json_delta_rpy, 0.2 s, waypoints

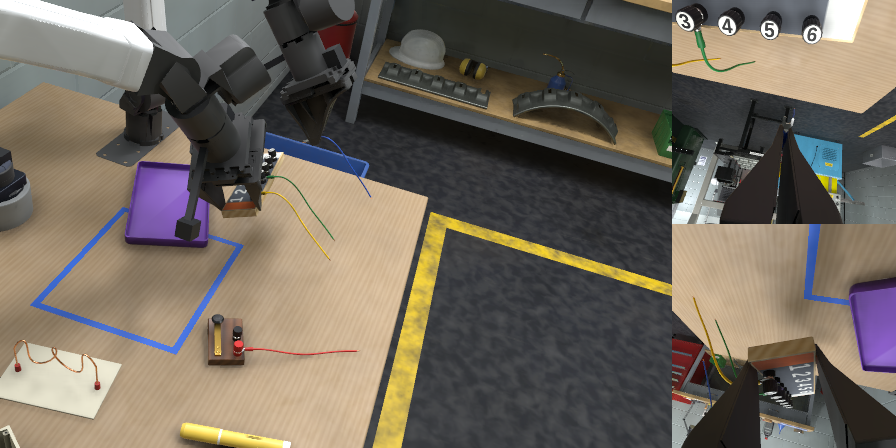R 347 80 103, 19 54 -82, -92 -19 -34, 49. L 394 223 159, 59 -2 -80, -3 100 -5, 3. Camera 615 -600 654, -15 78 -60, 93 32 18

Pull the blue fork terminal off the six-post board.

{"right": {"position": {"x": 3.5, "y": 1.1, "z": -23.5}, "rotation": {"roll": 0.2, "pitch": 6.3, "yaw": -4.7}, "grip": 0.52}, "left": {"position": {"x": -23.3, "y": -3.8, "z": -2.8}, "rotation": {"roll": 0.5, "pitch": 0.4, "yaw": -9.3}, "grip": 0.00}}
